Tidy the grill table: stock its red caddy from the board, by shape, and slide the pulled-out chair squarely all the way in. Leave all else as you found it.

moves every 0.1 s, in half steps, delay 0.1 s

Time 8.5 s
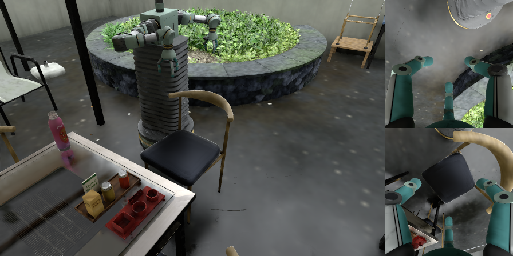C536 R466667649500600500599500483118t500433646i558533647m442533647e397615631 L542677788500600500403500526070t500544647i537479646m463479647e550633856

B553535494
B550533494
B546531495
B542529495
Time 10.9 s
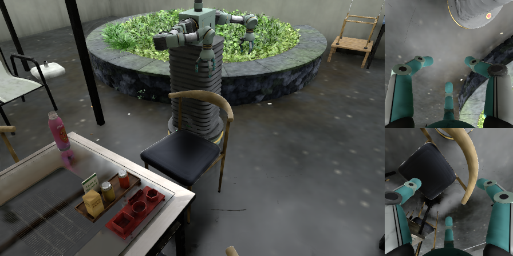C536 R521667647500600500596500474118t500433646i558533647m442533647e451615637 L610677778500600500406500535070t500544647i537479646m463479647e623633846

B541504479
B544504478
B547504476
B550504475
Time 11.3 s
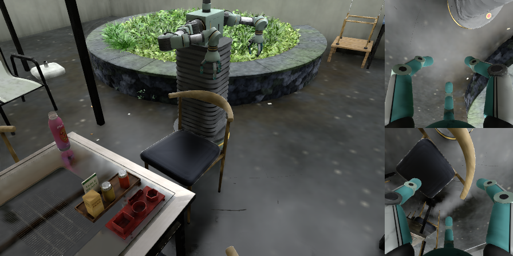C536 R530667638500600500595500467118t500433646i558533647m442533647e460615631 L627677762500600500409500541070t500544647i537479646m463479647e647633828

B552505474
B555505473
B557505472
B559505470
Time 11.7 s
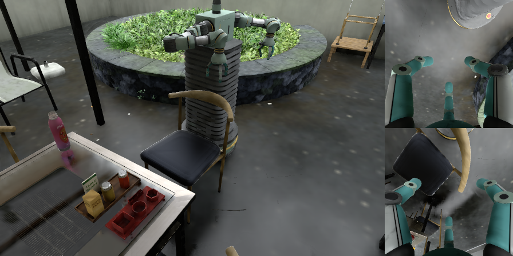C536 R539667627500600500592500460118t500433646i558533647m442533647e469615625 L646677743500600500412500548070t500544647i537479646m463479647e670633807

B560505469
B562505468
B564505468
B565505468
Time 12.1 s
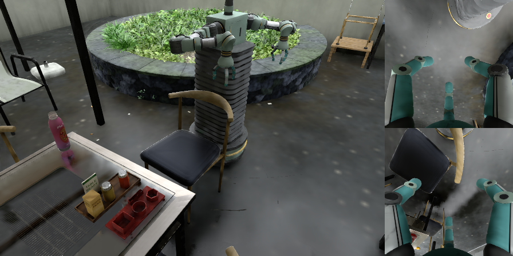C536 R547667615500600500588500453118t500433646i558533647m442533647e476615620 L662677723500600500416500554070t500544647i537479646m463479647e688633788

B566505467
B567505466
B568506466
B568506466
